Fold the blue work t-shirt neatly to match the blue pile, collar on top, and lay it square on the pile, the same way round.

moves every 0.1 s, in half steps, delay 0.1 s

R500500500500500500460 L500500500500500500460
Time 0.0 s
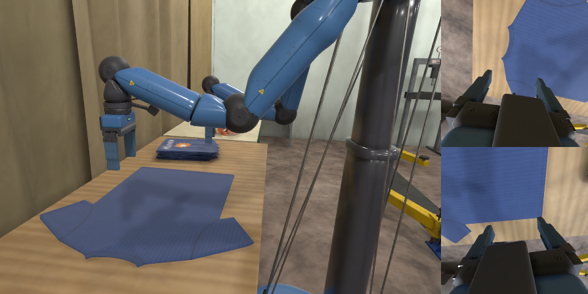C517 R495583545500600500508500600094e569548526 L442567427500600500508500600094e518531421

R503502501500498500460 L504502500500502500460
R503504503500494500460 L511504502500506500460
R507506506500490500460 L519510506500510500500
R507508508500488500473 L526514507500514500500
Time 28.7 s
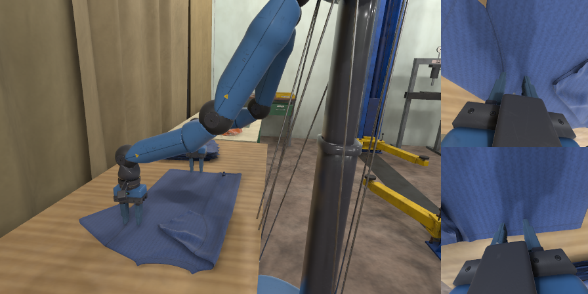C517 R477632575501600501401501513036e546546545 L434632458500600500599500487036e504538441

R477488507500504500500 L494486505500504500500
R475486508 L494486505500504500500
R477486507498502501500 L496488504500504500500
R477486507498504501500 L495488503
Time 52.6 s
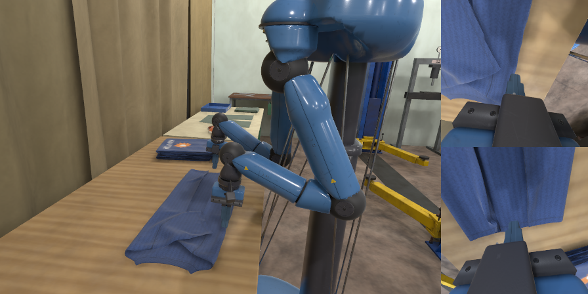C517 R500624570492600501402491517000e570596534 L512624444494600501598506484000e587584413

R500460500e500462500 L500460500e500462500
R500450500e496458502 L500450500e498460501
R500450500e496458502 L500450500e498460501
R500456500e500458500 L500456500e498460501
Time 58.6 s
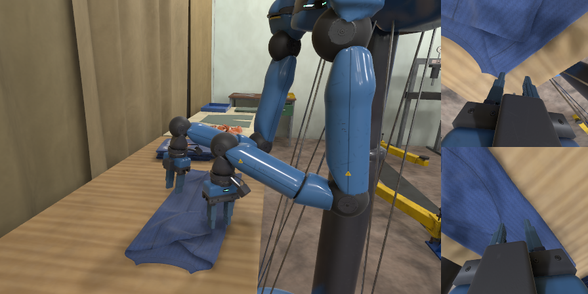C517 R465614480489599500425492566040e544576510 L507614428496600500587503550040e582576404

R471514437496532501500 L496514484500472500500
R473512436496532501500 L496514484500472500500
R476512438497530503500 L495514485502474500500
R476514438497530503500 L495516485502474498500
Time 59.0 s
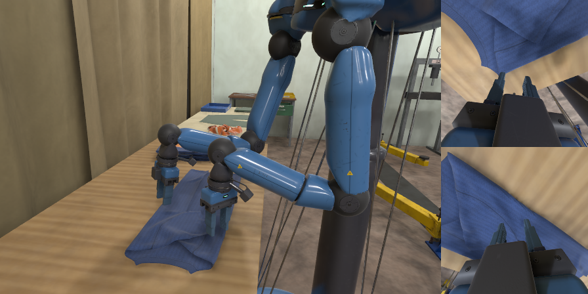C517 R458617466488599500444493583040e536573503 L506617424497600499574503567040e583576404

R476516440496532501500 L495516485500472498500
R478516441494532501500 L495516487500472500500
R478516441494532501500 L497516488500474500500
R479516443496530501500 L497516488500474500500
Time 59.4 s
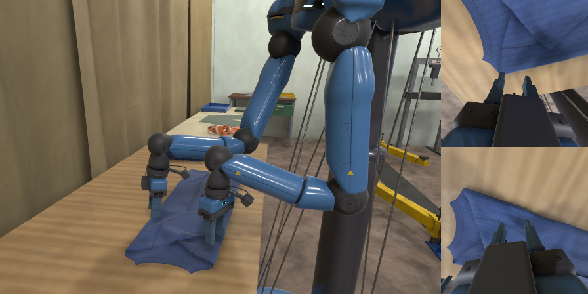C517 R453621453487599501466495594040e529569496 L504621421498600499558502581040e583576405

R481516443496530501500 L497516488502472498500
R483516444496532501500 L496518491502472498500
R484516446496530501500 L496518491500474500500
R485516450497528503500 L496516493500476500500
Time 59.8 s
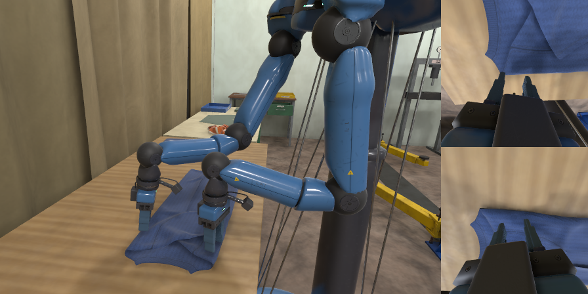C517 R449625440487599502490497599040e521563487 L504625419499600500540501592040e582576406

R486514456497526503500 L499514494500478500500
R489512461496524501500 L497514495500480500500
R491510469498520500500 L499512496502484500500
R494508475498514500500 L500508498502486500500
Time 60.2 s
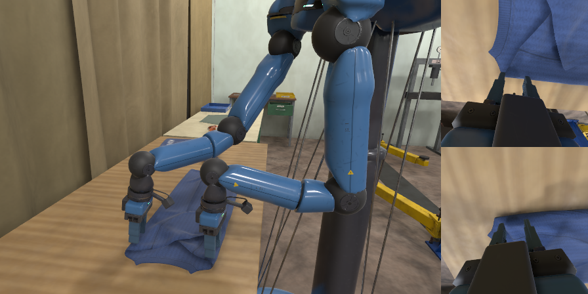C517 R446628431486599502509499600040e515556479 L503628417500600500525500597040e582576407

R496506480498512500500 L500508498500488500500
R497504486498508500500 L498506498500492500500
R498502492498504500500
R500500498
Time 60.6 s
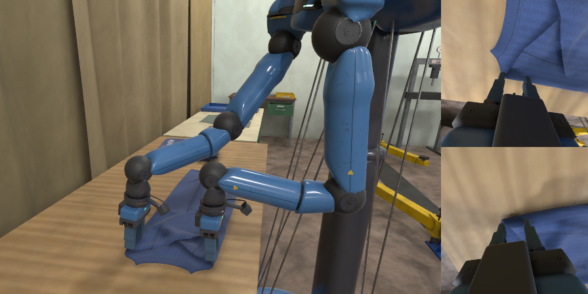C517 R445630427486599502517500599040e512551475 L503630417500600500517500599040e582576407

hold
hold
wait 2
R498500500
hold
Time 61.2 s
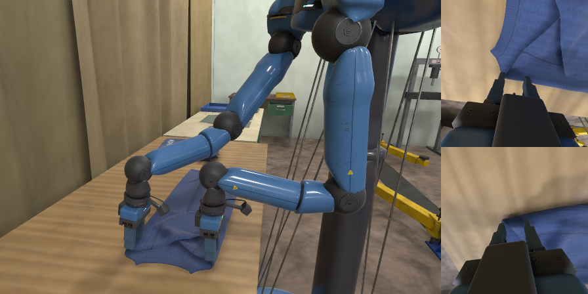C517 R445630427486599502517500599040e512551475 L503630417500600500517500599040e582576407

hold
R500498500
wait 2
R502504500 L498504500
R502510500 L497510503
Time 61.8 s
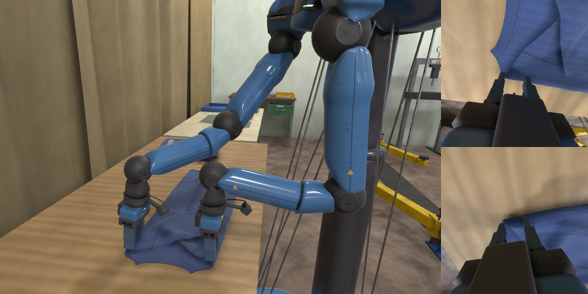C517 R444630427486599502517500599040e512551475 L503630417500600500517500599040e582576407

R502512502 L497512503
R502512502 L497512503
R504512501502500500500 L494512501
R504508501 L494510501
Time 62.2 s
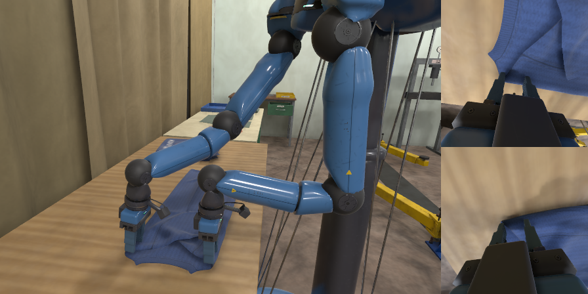C517 R445632427486599502517500599040e512551475 L502632417500600500517500598040e581577407

R502504500 L498506500
hold
hold
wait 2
L500502500
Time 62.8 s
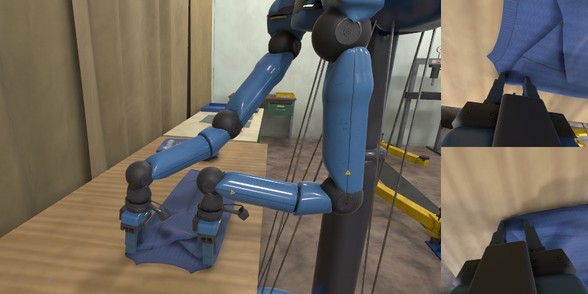C517 R445633427486599503517499599040e511550474 L501634417500600500517500599040e580577407

R500502502 L500504500
R500504502 L500506500
L500506500
R498500500 L500506502
